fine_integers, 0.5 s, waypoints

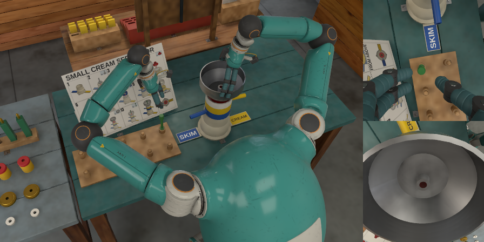R 392 -120 294, 12 22 -97, -87 49 0, 126, tips 0 -89 136, 12 88 137, -12 88 137. L 477 93 208, -9 -24 -97, -94 35 0, 30, tips 0 24 146, 12 -23 146, -12 -23 147. Base. Camera -264 448 1174, 51 -31 -80, -50 -87 2
39250,-12035,29445,-14762,25131,1955,12610,0,-8920,13563,1151,8769,13715,-1152,8805,13693,47673,9337,20826,16665,-23930,2159,3040,0,2443,14559,1152,-2278,14618,-1152,-2337,14689,0,0,0

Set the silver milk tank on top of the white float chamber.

39353,-12200,28029,-14660,24951,2108,12610,0,-6986,14444,1152,7207,14432,-1151,7290,14409,47663,9340,20832,16665,-23931,2161,2994,0,2464,14506,1152,-2266,14623,-1152,-2325,14695,1,16,-3
